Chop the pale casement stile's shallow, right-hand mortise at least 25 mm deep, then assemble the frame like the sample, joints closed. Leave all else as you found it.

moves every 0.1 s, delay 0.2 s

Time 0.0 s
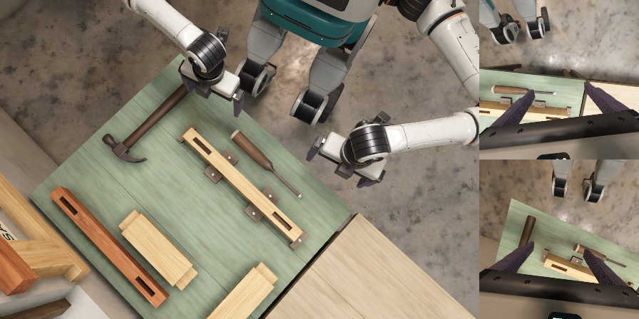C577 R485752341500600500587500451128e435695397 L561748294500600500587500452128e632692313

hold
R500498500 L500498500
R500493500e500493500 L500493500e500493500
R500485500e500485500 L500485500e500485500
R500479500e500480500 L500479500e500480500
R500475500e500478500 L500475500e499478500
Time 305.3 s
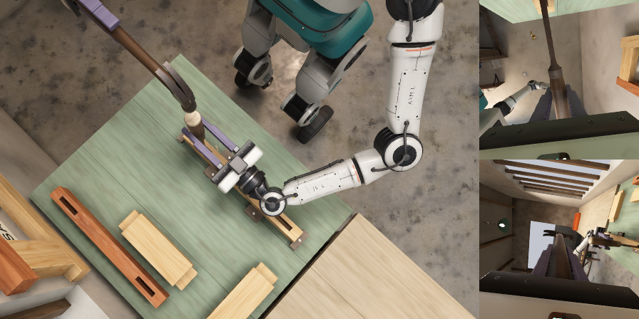C577 R445671346572494431504600495034e422680463 L472728319428488568431500427034e588716300

R498525501501500502500
R487595501520500521500
R481635504528501529500
R488578504515501514500
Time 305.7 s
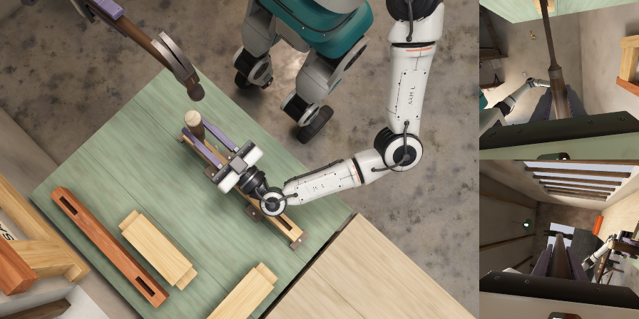C577 R448672346571480433512598483034e423687463 L472728319428488568431500427034e588716300

R501501501500500498500
R507465497497500495500
R509445496493500491500 L501506499
R512414498484500484500e499493502
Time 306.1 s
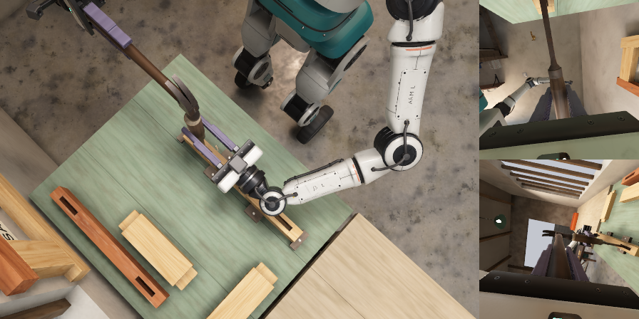C577 R445693348572496431500600494034e423689463 L472728319428488568431500427034e588716300

R512408499480500480500e499498497
R505451500489500489500e500502497 L501505500
R496518500503499503500e500500500
R485597500519500520500e500497503 L500506500
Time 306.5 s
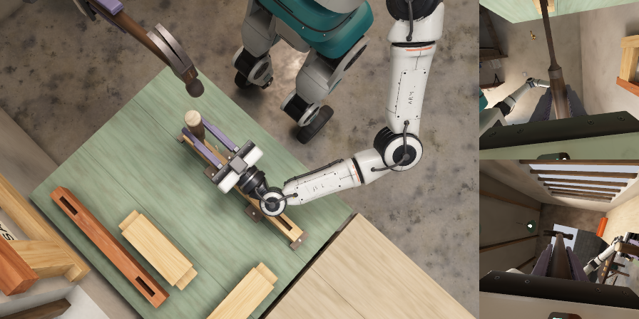C577 R450660347568467435521594474034e423687464 L472728319428488568431500427034e588716300

R481636504527501528500e500499501
R489579504515500514500e501503500
R500499500501501499500e500500501
R502451495503501497500e497484503
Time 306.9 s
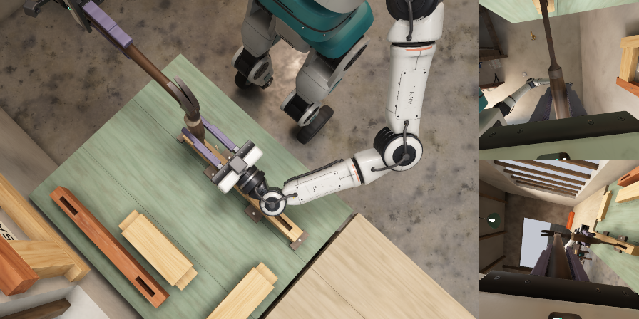C577 R444696348573499431497600496039e423687463 L472728319428488568432499427034e588716300

R500426494504500497500e495475500
R499440497e496480498
R500478500e498493497
Re500502499
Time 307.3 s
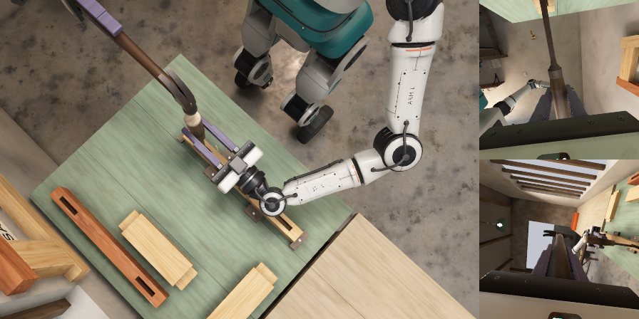C577 R445674346572499431500600500034e422680463 L472728319428488568431499427034e588716300

hold
R501496499496500496500 L501505500
R500497499
hold
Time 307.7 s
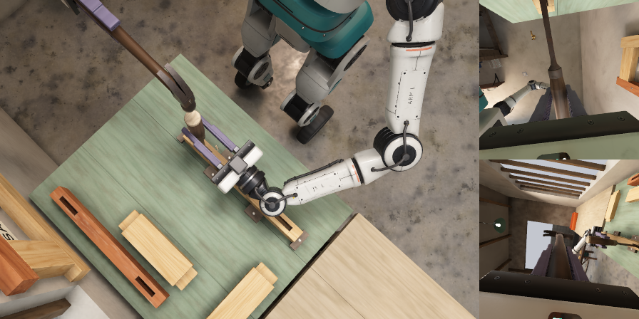C577 R444674346572501431499600501034e422679463 L472728319428488568431500427034e588716300

hold
hold
R512465499482500485500
R519441500470500474500
R510470502
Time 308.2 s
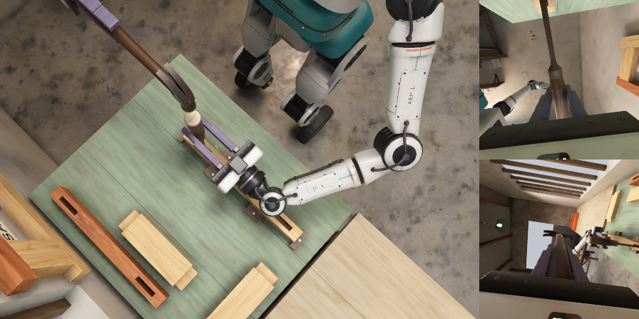C577 R445673346572497431502600497034e422682463 L472728319428488568431500427034e588716300

R497526501502500502500
R487596501520500521500
R482635504527501528500
R489578504515501514500
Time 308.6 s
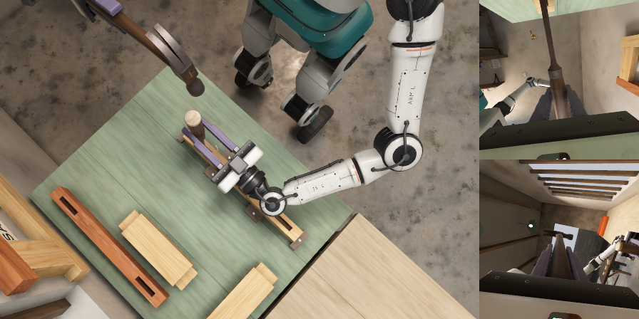C577 R448671346571480433512598483034e423687463 L472728319428488568431500427034e588716300

R501500500500501498500 L501506500
R507465497497501495500
R509445497493500492500e497487502
R510414497485500485500e498492500
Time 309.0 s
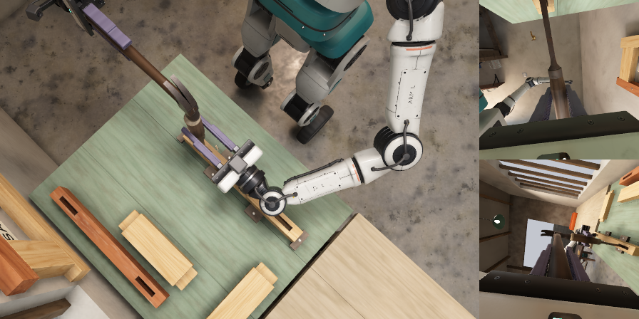C577 R444694347572496431500600494034e424690463 L472728319428489568432500427034e588716300

R510407498482500481500e499503493
R505450500489499489500e500504495 L501505500
R497517501502499502500e500500500
R487597501519500520500e500496504
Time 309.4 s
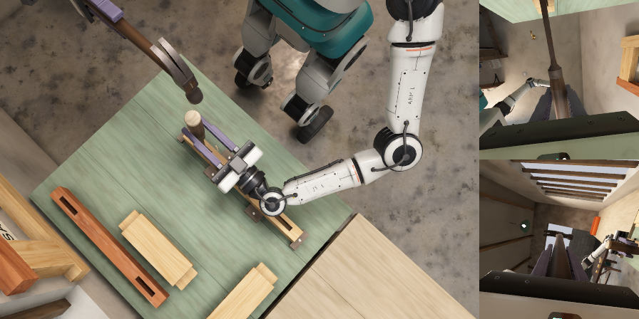C577 R449660346568469434520595476034e423687463 L472728319428488568431500427034e588716300

R481637504527501529500e500499501
R489579504515501514500e500502499
R500500500501501498500e500500501
R502451495502501498500e497485502 L500506500
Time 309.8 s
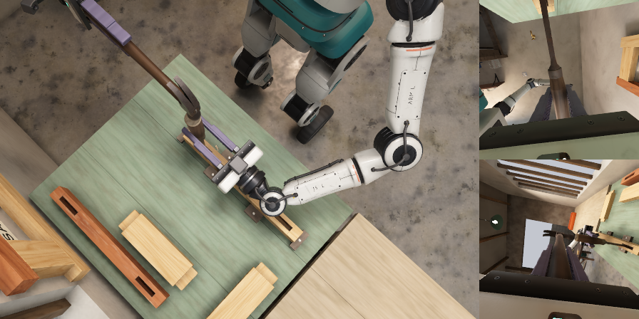C577 R445693347572503431494600499036e423685463 L472728319427488568432500427035e588716300

R500428494504500498500
R500440497 L501505500
R500478499
L500505500
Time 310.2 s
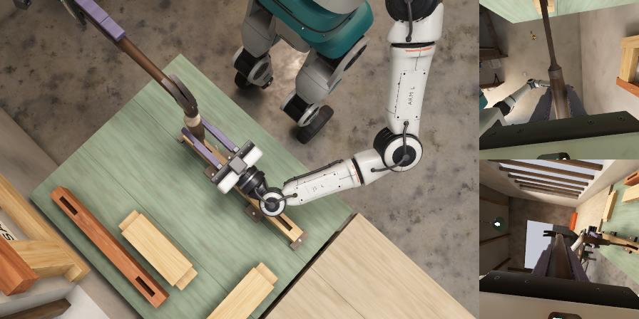C577 R444679346572500431500600500034e422682463 L472728319428488568431500427034e588716300

R499495500
R500496500496500496500
R500497500496500496500
R506480499488500489500
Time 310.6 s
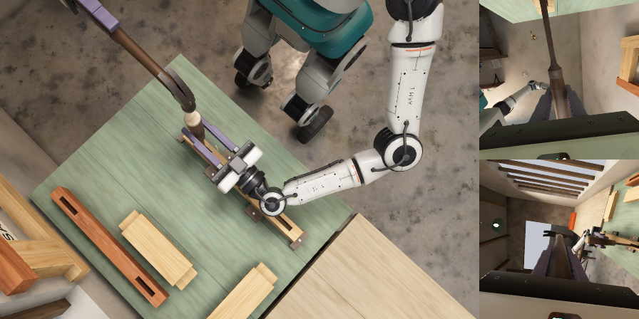C577 R444674346572503431498600502034e421680463 L472728319428488568431500427034e588716300

R516449499474500477500
R514455501475500478500
R503496502491500493500
R493560501511500512500
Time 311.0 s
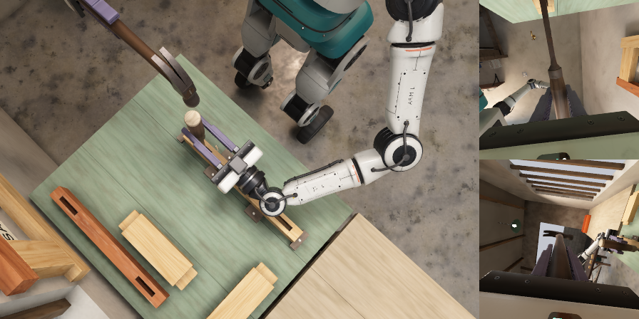C577 R448664346570477432515597483034e422686463 L472728319428488568431500427034e588716300

R484627503527500527500e499490505
R484616504523500523500e499494500
R495527503503500503500e500500500
R504483499500501497500e501497507
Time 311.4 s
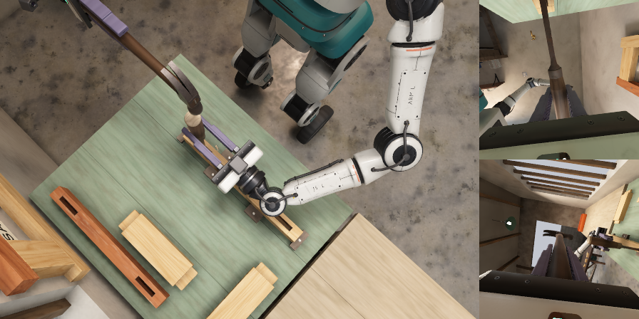C577 R445690346572500431498600498034e423686463 L472728319428488568432500427034e588716300

R508457496497501495500e499492505
R510428496489500488500e499495501
R511404498481500481500e500503497
R508424499483500483500e500505494
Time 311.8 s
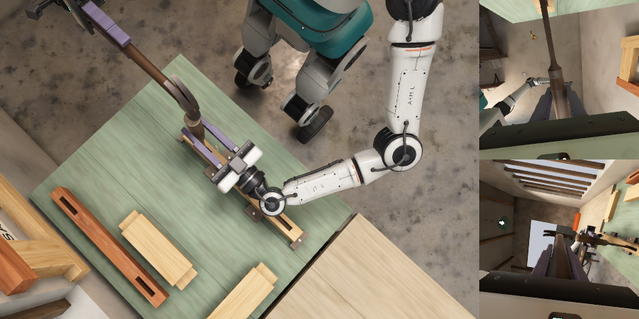C577 R446688346572492431504600492034e423687463 L472728319428488568431500427034e588716300

R501481501494499494500e501504499
R492560500511500511500e501500504
R483630502526500527500e500497503 L500506500
R484616505523500523500
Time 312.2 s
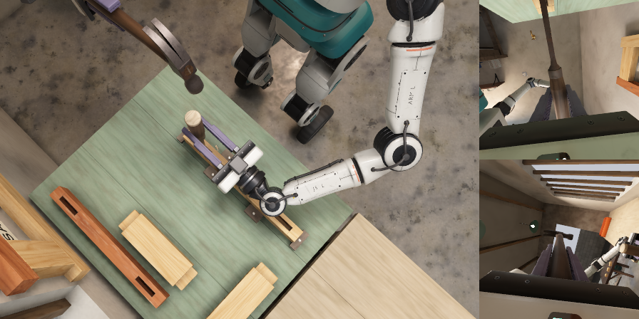C577 R449662346569469435520595476034e423687462 L472728319428488568431500427034e588716300

R496527503503500503500 L501505500
R502475497503501499500
R501434493504501499500
R499427495502500498500
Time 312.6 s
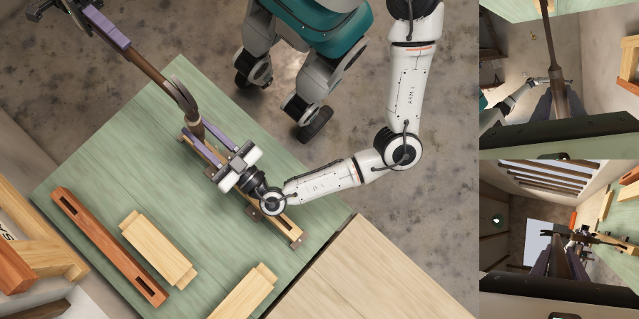C577 R444695348573496431500600494035e423688463 L472728319428489568432499427034e588716300

R499461499
R499490499
hold
hold
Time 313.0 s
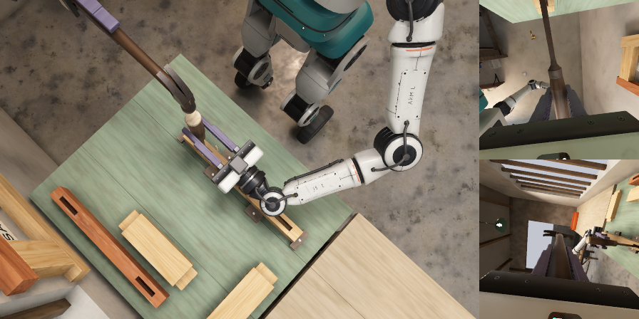C577 R444675346572502431499600501034e421680462 L472728319428488568432500427034e588716300

hold
R512465501481500484500
R521441503469501474500
R512470505
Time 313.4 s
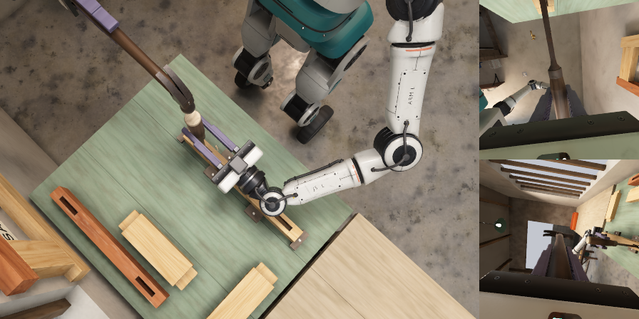C577 R444674345572501431500600501034e421680462 L472728319428488568432500427034e588716300

R498526502502500502500
R487595501520500521500
R482635504527500528500e498491500
R489578504515500514500e499496499
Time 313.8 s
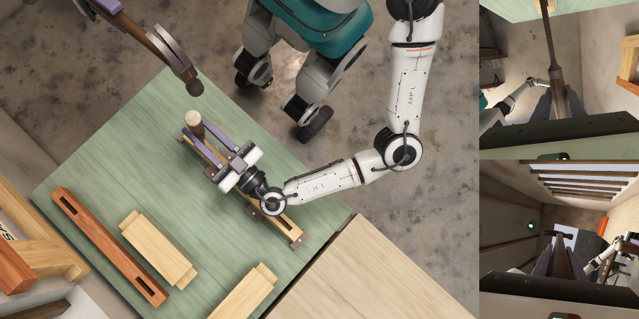C577 R449667347570473433517596479034e423688463 L472728319428488568432500427034e588716300

R501500500500501498500e501501503 L501506500
R507466498497501494500e500496505
R509445497493500491500e500495505
R511413497485500486500e500500500
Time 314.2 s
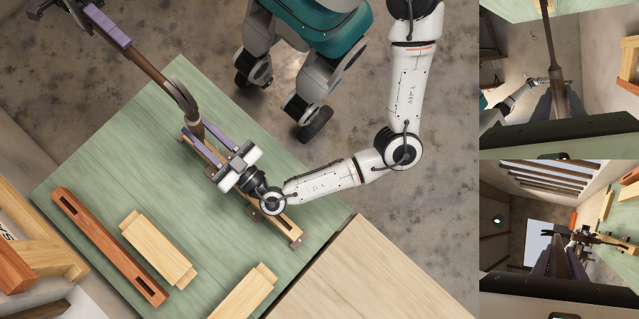C577 R445694348572495431501600494034e423688464 L472728319428488568432500427034e588716300

R511407499481500482500
R505451500489499489500 L501505500
R496518500503499502500
R486597500520500520500 L500506500
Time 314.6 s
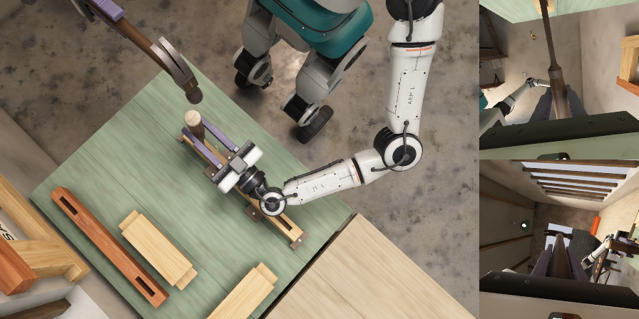C577 R449663347569471433518596477034e423688464 L472728319428488568431500427034e588716300

R481637504527501528500
R489579504514500514500e500499500
R501499500501500499500e499495501
R502450495503501498500
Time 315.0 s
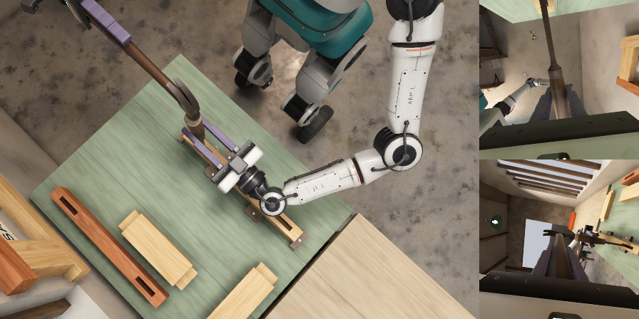C577 R445693347572503431495600499036e423687464 L472728319427488568432500427035e588716300

R500427494504500498500
R500441497500500498500
R500478499
hold
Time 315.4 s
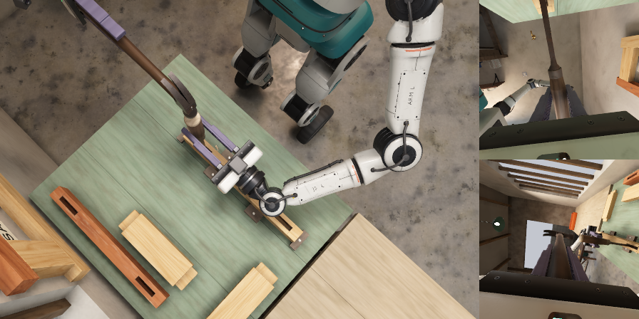C577 R444679346572500431499600500034e422682463 L472728319428488568431500427034e588716300

hold
R501496500496500496500
hold
R506480500489500489500
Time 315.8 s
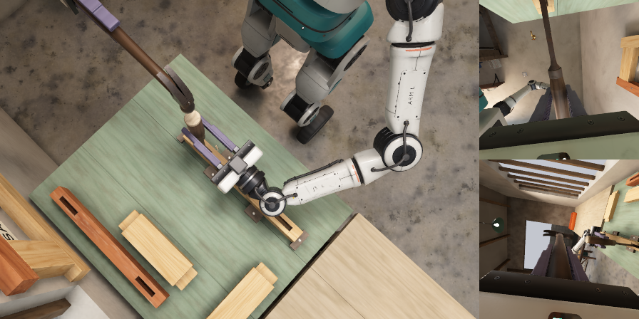C577 R444674346572502431499600501034e422680463 L472728319428488568431500427034e588716300

R517451501474500477500
R516455503474500478500
R504496503491500492500
R492560500511500512500
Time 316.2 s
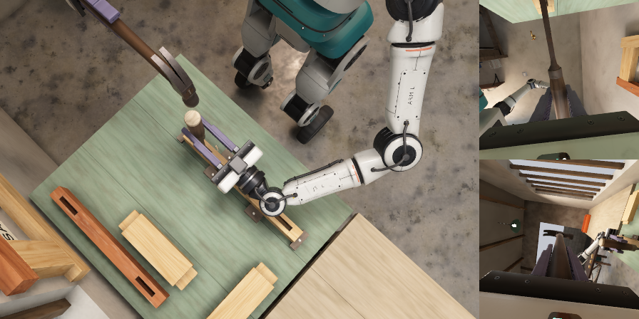C577 R448664346570478432515597483034e423686463 L472728319428488568431500427034e588716300

R483628501527500528500e498489503
R484615503523500523500e499493501
R495527503503500503500e501502501
R504483499500501497500e501497506
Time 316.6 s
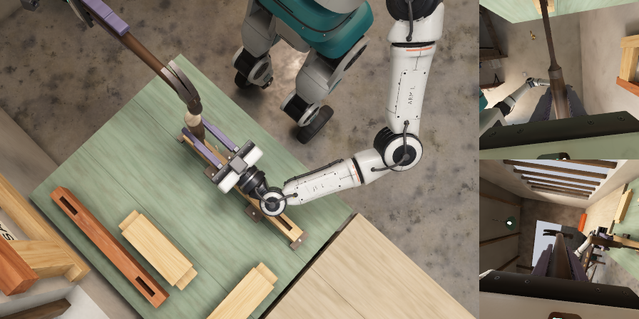C577 R445694347573502431495600498036e423687463 L472728319428488568431500427035e588716300

R508457497497501495500e499492505
R511428497489500488500e499495502
R511403498480500480500e500503497
R508424500483500483500e500505495
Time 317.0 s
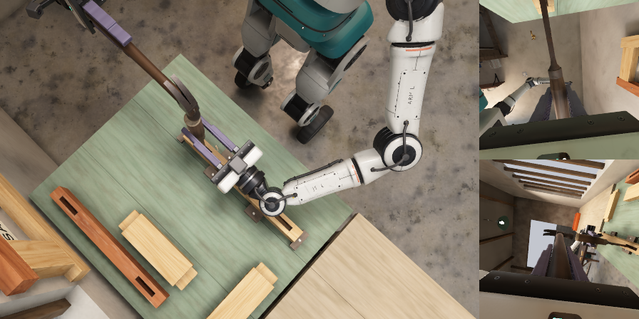C577 R446688347572492431503600493034e423687464 L472728319428488568431500427034e588716300

R501482501495499495500e500501498
R492559500511500512500e501498505
R482629501526501527500e500498502
R483617503523501523500e500501499
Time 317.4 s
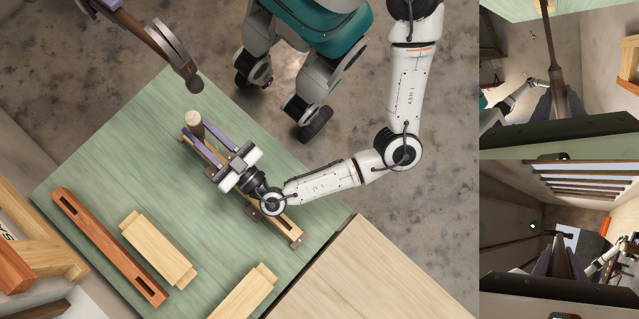C577 R449665347570473434517596479034e423686464 L472728319428488568431500427034e588716300

R495527502503500503500e501504500
R502474498503501498500e499492504
R501434494505500499500e495475502
R500428495502500499500e494474497
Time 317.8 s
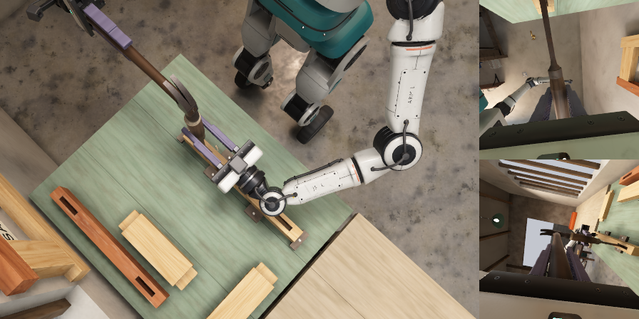C577 R444696348573496431500600494035e423688463 L472728319428488568432500427034e587716300

R500460498501500499500e498488499
R500489500500500499500e500499500
Re500502499
R500495499496500496500
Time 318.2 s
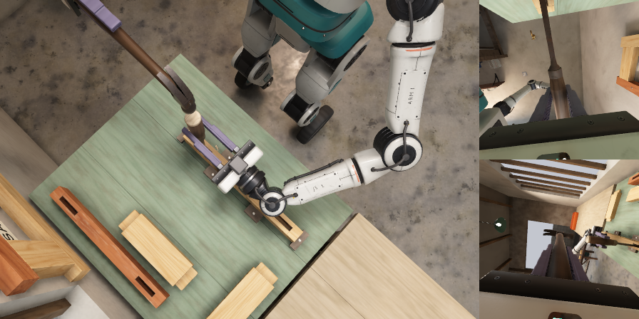C577 R445675346572502431499600502034e422680463 L472728319428488568431499427034e588716300

R500496499496500496500
hold
hold
R511465502481500484500
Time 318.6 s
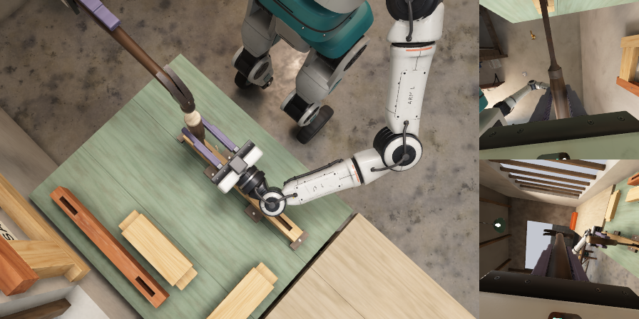C577 R445674346572501431500600501034e422680463 L472728319428488568431500427034e588716300

R519442505469500473500
R510470505
R498525501502500502500
R487595499520501521500
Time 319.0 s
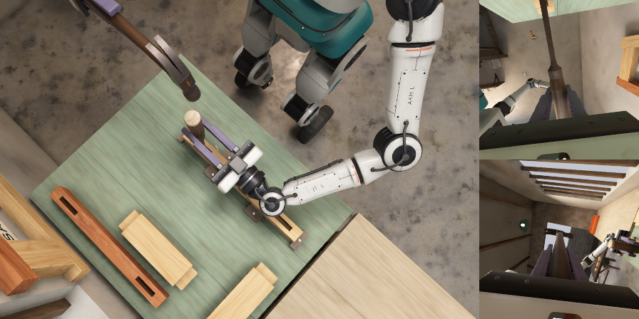C577 R449661347569470434519595477034e423687464 L472728319428488568431500427034e588716300

R482636502527501529500 L501507500
R489578503514500514500
R501499500500501497500 L501506500
R506465497497501494500
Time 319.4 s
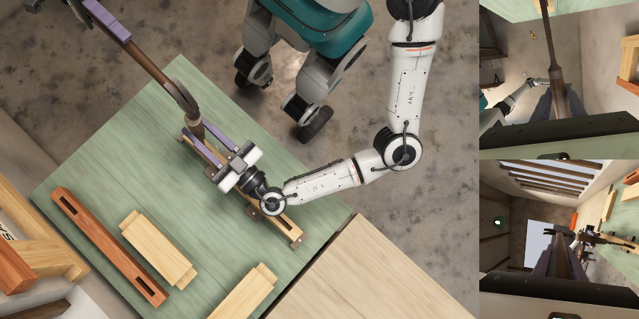C577 R445694348572502431495600498036e423687464 L472728319428488568432500427035e587716300

R508444498493500492500e498488504
R510413499485500486500e498491501
R511407500482500481500e500503497 L501505500
R506451500489500488500
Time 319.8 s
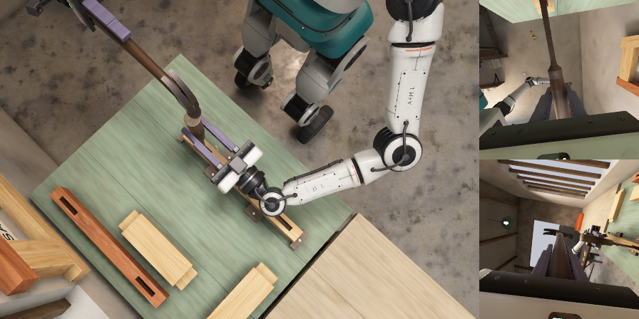C577 R447684348572488431506599490034e424688465 L472728319428488568431500427034e588716300

R497518500502500502500 L501506500
R487597499519500520500
R481637502527500529500
R489579503515500514500
